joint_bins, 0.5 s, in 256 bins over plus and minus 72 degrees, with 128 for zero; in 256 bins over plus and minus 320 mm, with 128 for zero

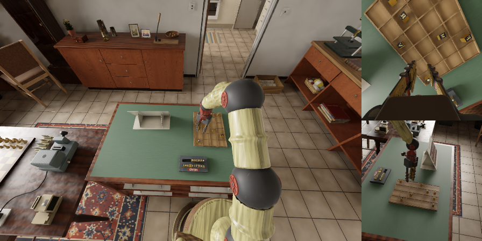R joints -17 39 14 91 1 36 39, 623 188 76, -2 0 -100, -38 -92 1, 32. Torso joints 261. Base. Camera 51 211 943, 58 14 -81, 23 -97 0

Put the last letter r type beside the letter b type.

135 155 116 89 128 152 66 61 128 128 128 128
